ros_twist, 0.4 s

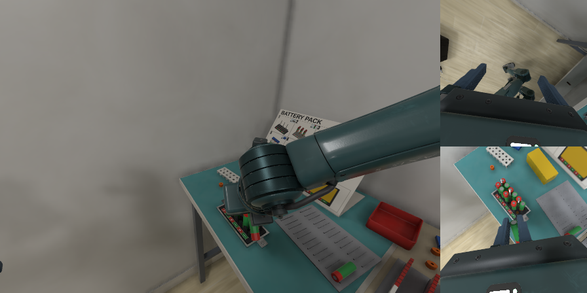R 412 24 166, 59 8 -80, 29 -95 11, 17. L 141 468 141, 0 0 -100, 87 -50 0, 110. Base. Head 14 25. Camera 119 22 446, 88 22 -42, 24 -97 0

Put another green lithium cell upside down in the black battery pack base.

right_twist: {linear: {x: -0.005, y: 0.055, z: 0.034}, angular: {x: 0.27, y: -0.12, z: -0.59}}
right_gripper: {position: 0.009}
left_twist: {linear: {x: 0.000, y: 0.000, z: 0.000}, angular: {x: 0.00, y: 0.00, z: 0.00}}
left_gripper: {position: 0.110}
cmd_vel: {linear: {x: 0.000, y: 0.000}, angular: {z: 0.000}}
head: {pan: 0.00, tilt: 0.00}
